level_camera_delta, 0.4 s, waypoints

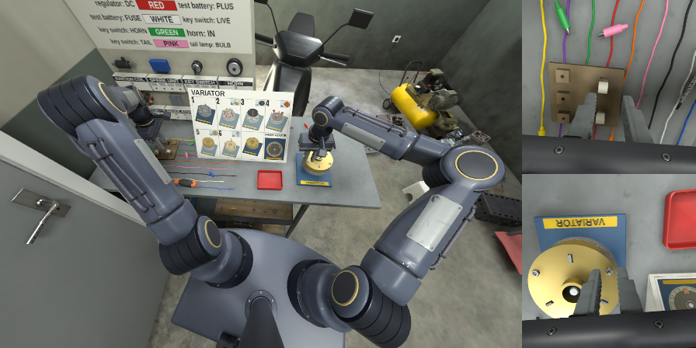R 190 555 408, 0 100 0, -100 0 2, 17. L -433 583 511, 0 100 0, 2 0 -100, 28. Base. Head 17 59. Camera 676, 0 85 52, 100 0 0

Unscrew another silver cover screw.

R506495509500575500500 B500500500
